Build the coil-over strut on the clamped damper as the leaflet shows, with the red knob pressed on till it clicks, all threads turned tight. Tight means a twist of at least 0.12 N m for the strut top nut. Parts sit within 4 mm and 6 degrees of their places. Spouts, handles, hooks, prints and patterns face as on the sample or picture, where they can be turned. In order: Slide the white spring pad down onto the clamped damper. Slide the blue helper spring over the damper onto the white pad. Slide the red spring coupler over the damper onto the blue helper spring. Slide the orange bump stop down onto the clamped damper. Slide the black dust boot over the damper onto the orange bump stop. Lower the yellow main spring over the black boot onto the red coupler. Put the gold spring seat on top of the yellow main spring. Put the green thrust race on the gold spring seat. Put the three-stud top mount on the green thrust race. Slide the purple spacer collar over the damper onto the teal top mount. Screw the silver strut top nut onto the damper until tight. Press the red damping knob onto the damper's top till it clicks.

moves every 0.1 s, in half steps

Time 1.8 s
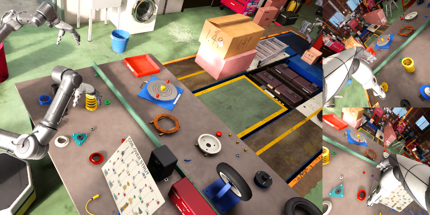C543 R450739489500600500590500543104t509490633i525612635m507613635r489613631e410736407 L397731605500600500410500456104t509510633i525388635m507387635r489387631e305724631

R498498500 L498498500
R497500494500502500500
R499502488502504500500
R501508474504508502500 L496498498
R506512457506514503500
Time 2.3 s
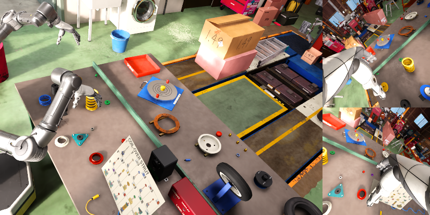C543 R451740485499600502592500540104t509490633i525612635m507613635r489613631e410737405 L397731605500600500410500456104t509510633i525388635m507387635r489387631e305724631

R510518437508520503500
R512524420513526505500
R515530406515530507500
R518534396517534504500
R517536392517536504500
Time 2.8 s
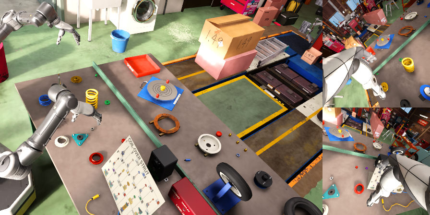C543 R454747466497599513598501518104t509490633i525612635m507613635r489613631e400741386 L397731605500600500410500456104t509510633i525388635m507387635r489387631e305724631

R517538390517536504500
R517536390518536502500
R517536390518536500500
R515536390516536500500
R515536390516536498500
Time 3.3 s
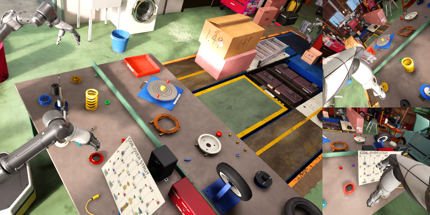C543 R460758436503595530599503483104t509490633i525612635m507613635r489613631e378738366 L397730605500600500410500456104t509510633i525388635m507387635r489387631e305724631

R515536390518536496500
R514536392518536496500
R512534396516536496500
R513532404514532495500
R510528419512528495500
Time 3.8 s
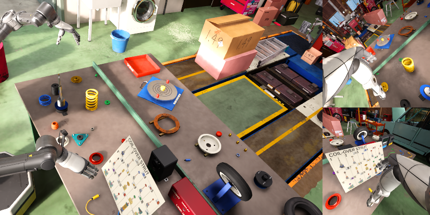C543 R464766412515590540590504458104t509490633i525612635m507613635r489613631e356723361 L397730605500600500410500456104t509510633i525388635m507387635r489387631e305724631

R507522433510522495500
R503516453508516497500
R501508472504510498500
R499502488502506498500
R497500494
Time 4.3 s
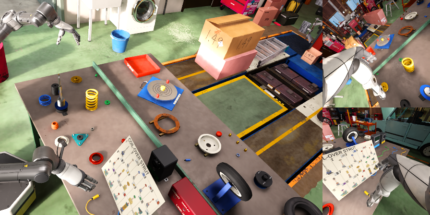C543 R466770401523587543584504446104t509490633i525612635m507613635r489613631e351720361 L397731605500600500410500456104t509510633i525388635m507387635r489387631e305724631

hold
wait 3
R496496502
R494494503
hold
hold
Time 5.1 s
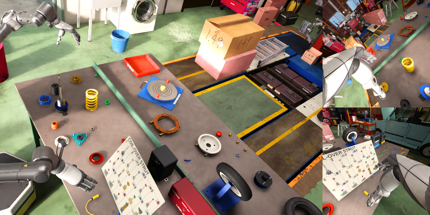C543 R466770400523587543584504446104t509490633i525612635m507613635r489613631e351719361 L397731605500600500410500456104t509510633i525388635m507387635r489387631e305724631

hold
R496496500
R496490500e506502497 L498494500e504496500
R496480500e506492497 L496482500e504484500
R496466502e506474497 L496466500e502468500
R496454500e506462499 L496454502e502458500
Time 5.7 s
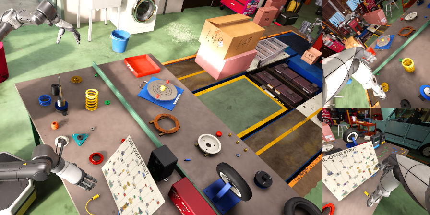C543 R466767401523587543584504446104t509490633i525612635m507613635r489613631e351717361 L397727605500600500410500456104t509510633i525388635m507387635r489387631e305721630

R496442500e506456499 L496444502e506452497
R498440500e506456501 L496442502e506452497
R498446500e506458501 L496448500e504454498
R496454500e506462499 L496456500e504458498
R496454502e504462500 L496456500e504458500
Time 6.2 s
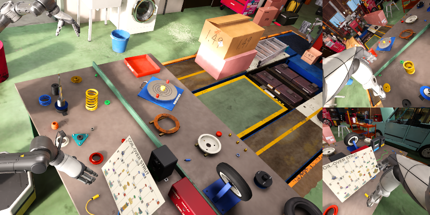C543 R466753400523587543584504446104t509490633i525612635m507613635r489613631e351705361 L397714605500600500410500456104t509510633i525388635m507387635r489387631e305709630

R496454502e506460499 L496456500e504458500
R496456500e506458499 L496456502e502458500
R496454500e506458499 L496456502e502458500
R496456500e506458499 L496456502e504458500
R496454500e506458499 L496456500e504456500
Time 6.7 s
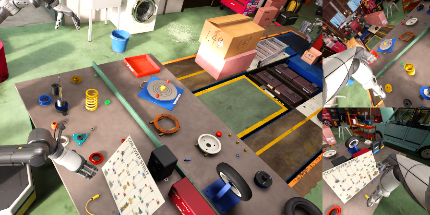C543 R466742401523587543584504446104t509490633i525612635m507613635r489613631e351694361 L397703605500600500410500456104t509510633i525388635m507387635r489387631e305697630

R496454500e506458499 L498456500e502456500
R498460500e506458501 L496462500e500458502
R498474500e508468501 L496474502e500472502
R496488502 L496488502
hold
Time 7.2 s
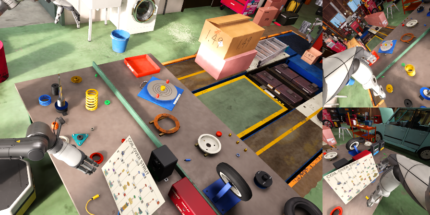C543 R466735401523587543584504446104t509490633i525612635m507613635r489613631e351684361 L397695605500600500410500456104t509510633i525388635m507387635r489387631e305689631

R496496500
hold
hold
B500499501
B501494507
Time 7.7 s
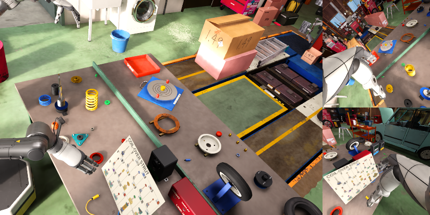C543 R466734401523587543584504446104t509490633i525612635m507613635r489613631e351684361 L397695605500600500410500456104t509510633i525388635m507387635r489387631e305689630

B502485517
B503474529
B505464540
B507456551
B508448559
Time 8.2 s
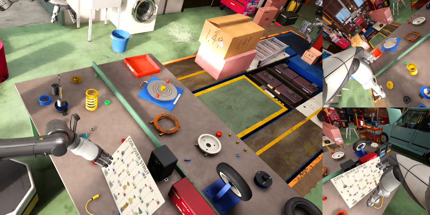C543 R482734411518587545590504456104t509490633i525612635m507613635r489613631e373684358 L391695606500600500416500446104t509510633i525388635m507387635r489387631e297689621

B509443566
B510438571
B512436574
B512435574
B511437572
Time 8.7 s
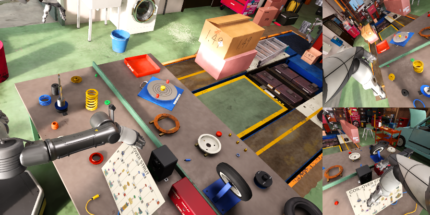C543 R515734439506587549598504480104t509490633i525612635m507613635r489613631e422684361 L377695605500600500432500427104t509510633i525388635m507387635r489387631e282689596

B510440569
B509445565
B508451557
B506459548
B505468537
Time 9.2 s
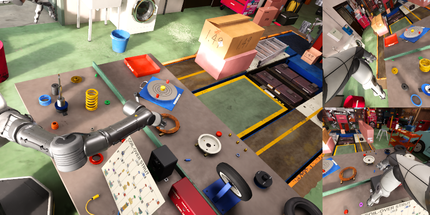C543 R536735470496587549600504501104t509490633i525612635m507613635r489613631e462684373 L366695602500600500449500414104t509510633i525388635m507387635r489387631e275689573

B503478526
B501488513
hold
hold
hold
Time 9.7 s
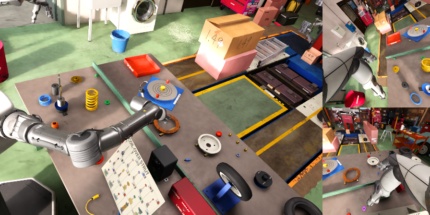C543 R540734477493587549600504506104t509490633i525612635m507613635r489613631e470684377 L364695601500600500453500412104t509510633i525388635m507387635r489387631e274689567

hold
hold
hold
hold
hold
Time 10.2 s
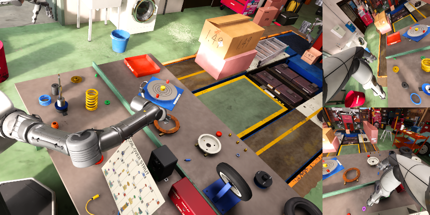C543 R540735477493587549600504506104t509490633i525612635m507613635r489613631e470684377 L364695601500600500453500412104t509510633i525388635m507387635r489387631e274689567

hold
hold
hold
Li498500500m499509500r500503500
Li496500500m499532493r499527500
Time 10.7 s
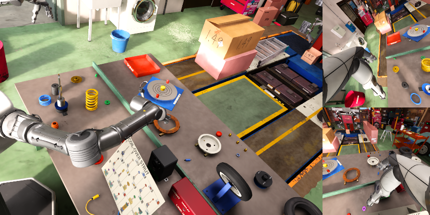C543 R540734477493587549600504506104t509490633i525612635m507613635r489613631e471684377 L364695601500600500453500412104t509510633i525388635m506389635r489387631e274689567

Li493500500m499556471r499558481
Li493500500m501552453r500563454
Lm502531454r501539446
Lr502514463
Lm500503490
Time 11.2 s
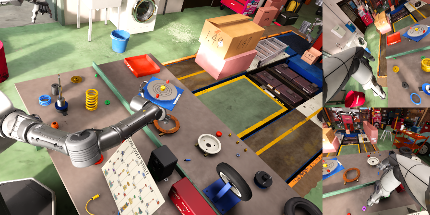C543 R540734477493587549600504506104t509490633i525612635m507613635r489613631e470684377 L363695601500600500453500412074t509510633i516388634m507452583r489456579e274689567

Lm500501497r501501493
Lr500499495
hold
hold
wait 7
L499504494t501496501i500507502
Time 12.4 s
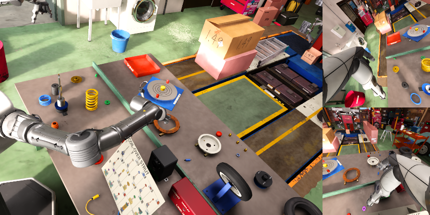C543 R540734477493587549600504506104t509490633i525612635m507613635r489613631e470684377 L364695601500600500453500412074t509510633i516388634m507453580r489456571e274689567

L503512490t501493501i500510502
L510522483500500498500t501490500i500513501
L518534476498500496500t502490500i500511500
L529548465t502490500i500509500
L538558456498502496500t501496500i500503500
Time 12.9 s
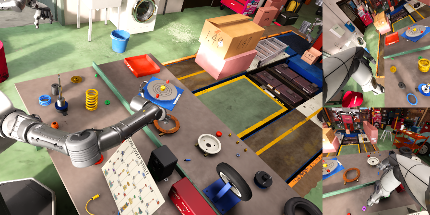C543 R540734477493587549600504506104t509490633i525612635m507613635r489613631e470684377 L368702596501600499453500412052t511497634i516404636m507453580r489456571e275691568

L547566447497502494500t501495500i500502500
L553572443495502492500t500496500i500503500
L556574440495502492500t501481499i501518499m500500497r500500498
L558572440495502492500t500499500i500500499m499500500r500501500
L558570440495500492500i500496500m500500501r500500501e544526516
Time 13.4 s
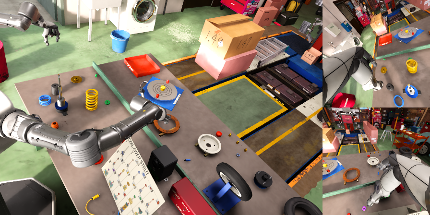C543 R540734477493587549600504506104t509490633i525612635m507613635r489613631e470684377 L381719583506600497452500412034t513485634i517416636m507453579r489456571e282699573

L558572440495500492500r500500501e550530515
L558570438495502492500
L558570438495502490500
L558570438493502491500
L556570438493502491500
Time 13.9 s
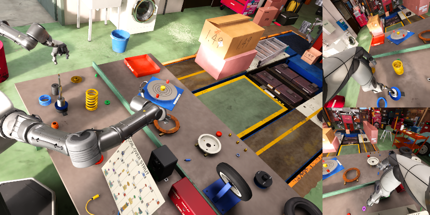C543 R540734477493587549600504506104t509490633i525612635m507613635r489613631e470684377 L399739566513599492451499413046t512492634i516407636m507453581r489457571e296708576

L554572436495502490500
L552572435495502490500
L548574435495502490500
L544576433493502489500
Re506504503 L540578434493502489500e552568495
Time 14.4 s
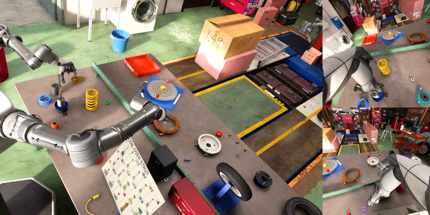C543 R540734477493587549600504506104t509490633i525612635m507613635r489613631e470684377 L413758549521597487450499414046t512492634i516407636m507453581r489457571e311723577

L534580434493502489500e547572491
L528582433493502489500e543578488
L521586432493502489500e539582484
L515588432493502487500e528588481
L507588433493502487500e520592478
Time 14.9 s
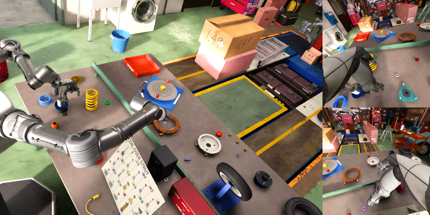C543 R540734477493587549600504506104t509490633i525612635m507613635r489613631e470684377 L421780532530593480448499414046t512492634i516407636m507453581r489457571e322743574

L496588434493502487500e508596475
L488590437493504489500e495598474
L478590440491504487500e481598470
L470592443491502487500e467598469
L460590444491502487500e456594466
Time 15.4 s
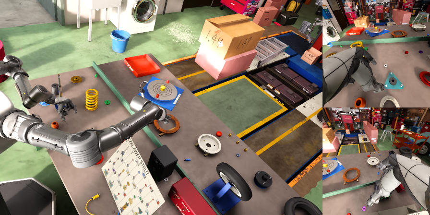C543 R540734477493587549600504506104t509490633i525612635m507613635r489613631e470684377 L418803516539588473446499416046t512492634i516407636m507453581r489457571e319767567

L455588446491502487500e446590463
L451582455491502489500e438578466
L452572461493502489500e436566466
L459558468493502491500e443550471
L465544475495502492500e451536477
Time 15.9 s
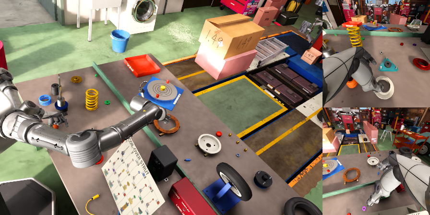C543 R540734477493587549600504506104t509490633i525612635m507613635r489613631e471684377 L408823504547582467445498417046t512492634i516407636m507453581r489457571e304787558

L477530486497502494500e466522485
L485518491
L492506497498500498500
L494502499
hold
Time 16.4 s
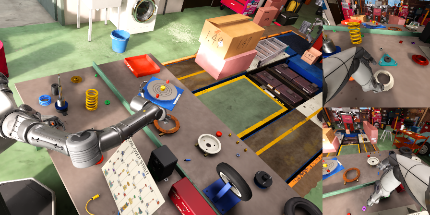C543 R540734477493587549600504506104t509490633i525612635m507613635r489613631e471684377 L405827502549580465444498417046t512492634i516407636m507453581r489457571e299790556

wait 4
L496496498
hold
hold
hold
L502504498
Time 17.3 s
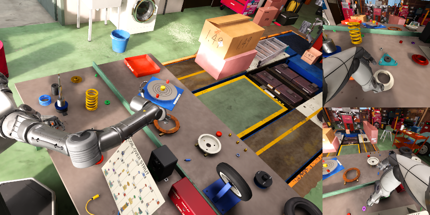C543 R540734477493587549600504506104t509490633i525612635m507613635r489613631e471684377 L404827502549580465444498417046t512492634i516407636m507453581r489457571e298790556

L505510493
L513522489
L519532486
L521538484e523518484
L519538486
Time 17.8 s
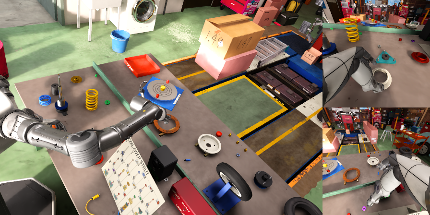C543 R540734477493587549600504506104t509490633i525612635m507613635r489613631e471684377 L408834499549580465444498417046t512492634i516407636m507453581r489457571e302794552

L513532489
L505524493
L500514496
L500506498
Lt500499500i500501500
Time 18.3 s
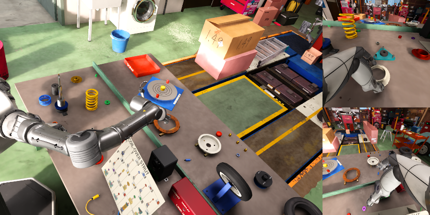C543 R540734477493587549600504506104t509490633i525612635m507613635r489613631e471684377 L410839498549580465444498417046t512492634i516407636m507453581r489457571e303797549

Lt500492500i500508500m500500498r500500498
L498502500t501483499i501517499m500500496r500500497
Lt502469495i502530495r500500497
Lt503458491i504541490m500500497r500500497
Lt504458490i504542489m500500497r500500497
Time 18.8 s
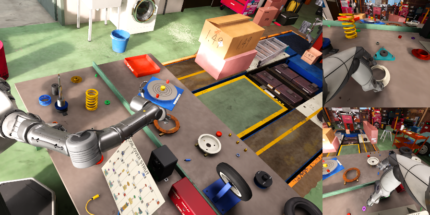C543 R540734477493587549600504506104t509490633i525612635m507613635r489613631e471685377 L411839498549580465444498417042t512489634i517409636m507453577r489456568e303797549

Lt504458490m500500497r500500497
Lt504458490m500500497r500500497
Lt504458490m500500497r500499497
Lt504458490m500500497r500499497
L498500500t504458490m500500497r500499497
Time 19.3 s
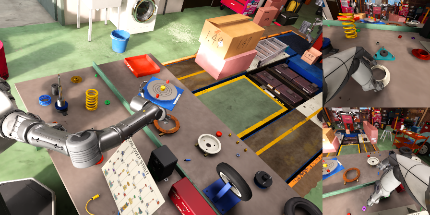C543 R540734477493587549600504506104t509490633i525612635m507613635r489613631e471685377 L411839498549580464444498417042t512489634i518409636m507453572r489456563e303797550

L498498500t504458490m500500497
L498492502t504458490m500499497r500499498
L499482506t504458490
L497468514500502500500t504458490r500498499e504474524
L498454522500506500500t504458490e506460536
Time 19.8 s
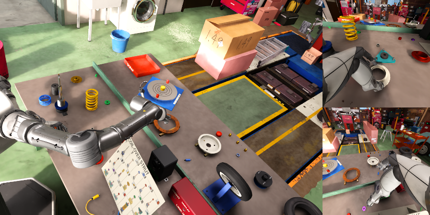C543 R540734477493587549600504506104t509490633i525612635m507613635r489613631e471684377 L411835500549580464443498418042t512489634i518409636m507452568r489454560e303795551

L499438534500508500500t504458490e503446546
L500424544500508500500t504458490e499432552
L501410554500510500500t504458490e496414559
L502402560500512500500t504458490e490400561
L500400564500512500500t504458490e486390560
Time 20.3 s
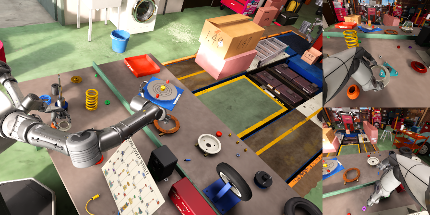C543 R540734477493587549600504506104t509490633i525612635m507613635r489613631e471684377 L411814513545580460436498423042t512489634i518409636m507452568r489453560e302776565

L500400564500512498500t504458490e481386554
L502400564500512498500t504458490e478382546
L502398564500512500500t504458490e478378538
L502398564502514500500t504458490e475372531
L500400562502514500500t504458490e474374521
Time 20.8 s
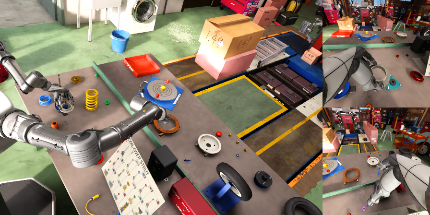C543 R540734477493587549600504506104t509490633i525612635m507613635r489613631e471685377 L412791528541580456429498430042t512489634i518409636m507452568r489453560e296746576

L500398564500514500500t504458490e473370513
L498400564500514500500t504458489e472370503
L497400567500514500500t504458489e471370495
L492404565500514500500t504458490e474368484
L482412566500514500500t504458490
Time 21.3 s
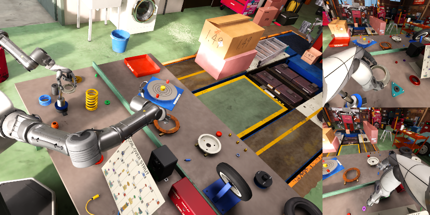C543 R540735477493587549600504506104t509490633i525612635m507613635r489613631e471684377 L412764546534580450419498441042t512489634i518409636m507452568r489453560e288713577

L473416569500514500500t504458490
L460436568500514500500t504458489
L448456567500514500500t504458489
L439482558500512500500t504458489
L436500546500512502500t504458490
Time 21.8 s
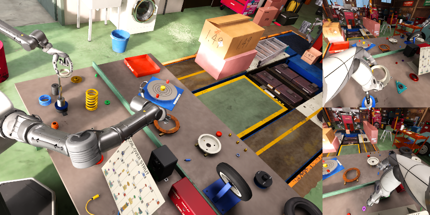C543 R540734477493587549600504506104t509490633i525612635m507613635r489613631e470685377 L400752562529579447413499450042t512488634i518409636m507452568r489453560e279690569

L441516534500512502500t504458490
L450522523500510502500t504458490
L465520513502508500500t504458489
L480512504t504458489
L490506501500502502500t504458489
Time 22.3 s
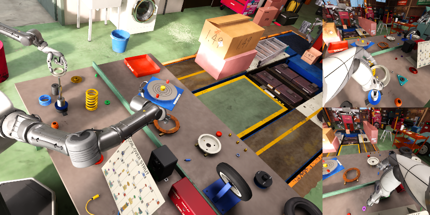C543 R540734477493587549600504506104t509490633i525612635m507613635r489613631e471685377 L391757567526580446410499456042t512488634i518409636m507452568r489453560e270698569

L494502499t504458490
Lt504458490
Lt504458489
Lt504458489
Lt504458489
L496500498t504458490
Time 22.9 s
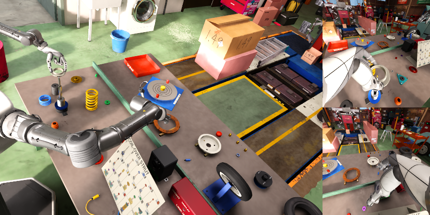C543 R540734477493587549600504506104t509490633i525612635m507613635r489613631e471685377 L391757567525580445410498456042t512488634i518409636m507452568r489453560e270698569

L496510498t504458490
L498526500t504458489
L498552500t504458489e513518511
L498574500t504458489e515526513
L496590498t504458490e517532514
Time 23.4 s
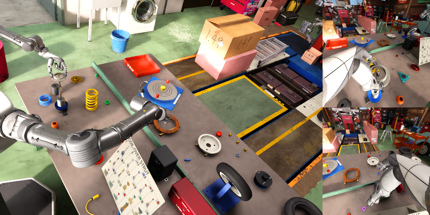C543 R540735477493587549600504506104t509490633i525612635m507613635r489613631e471684377 L391769567524580445410498456042t512488634i518409636m507452568r489453560e272701571

L496600498t504458490e522540516
L498602500t504458489e528544517
L498606498t504458489e530550517
L496604498t504458489e530550515
L496602498t504458490e527550513
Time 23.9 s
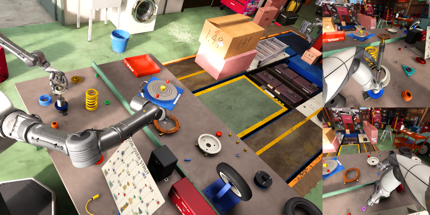C543 R540734477493587549600504506104t509490633i525612635m507613635r489613631e471684377 L391794567524580445410497457042t512488634i518409636m507452568r489453560e278713575

L496592500t504458490e527548511
L496580500t504458489e519552508
L496562500t504458489e509560505
L498544498t504458489e496558502
Re506504503 L498536500t504458490e492556499
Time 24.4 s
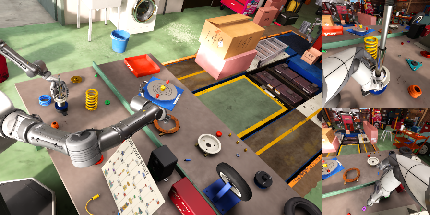C543 R540734477493587549600504506104t509490633i525612635m507613635r489613631e470684377 L391814568524580445410497457042t512488634i518409636m507452568r489453560e281726577

L498540498t504458490
L498544500t504458489
L498548498t504458489
L496542498t504458489
L498530498t504458490e504532498
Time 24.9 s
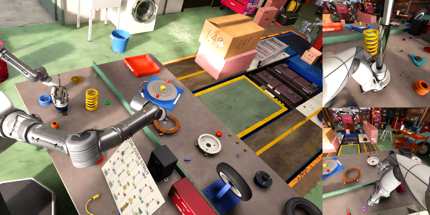C543 R540735477493587549600504506104t509490633i525612635m507613635r489613631e471685377 L391825568524580445410498457042t512488634i518409636m507452568r489453560e281737576

L498518498t504458490e498530496
L498508498t503459490e496524496
L496502498t502469494i501531494m500500502r500501502
Lt500490499i499511499m500502507r500503507
Lt499505500i499496500m500501508r500502506
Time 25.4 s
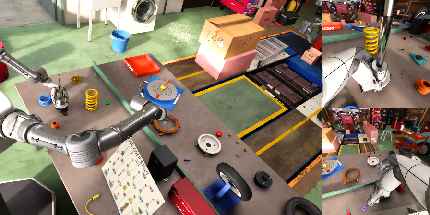C543 R540734477493587549600504506104t509490633i525612635m507613635r489613631e471685377 L391827568525580445410498456042t512489634i517409636m507453572r489455564e280741576

Lt499507500i499494500m500500507r500503508
Lt499507499i499493499m500500506r500501506
Lt499507499i499494499
Lt499506499i500498499m500500503
Li500501500
